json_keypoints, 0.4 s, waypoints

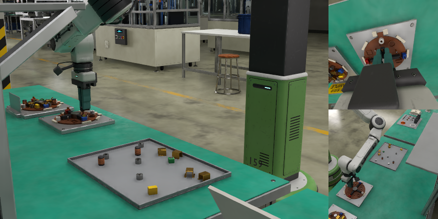R 593 -304 58, 0 0 -100, 2 100 0, 11. Base. Camera 1264 1003 411, -60 -76 -25, -78 62 -1
{"arm": {"points": [593.4, -304.2, 178.2, 593.0, -319.8, 58.2, 593.7, -289.1, 58.2]}, "base": [0.0, 0.0, 0.000]}

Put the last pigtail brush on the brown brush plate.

{"arm": {"points": [592.9, -304.3, 167.3, 592.6, -314.5, 47.4, 593.1, -294.5, 47.3]}, "base": [0.1, -0.1, 0.000]}
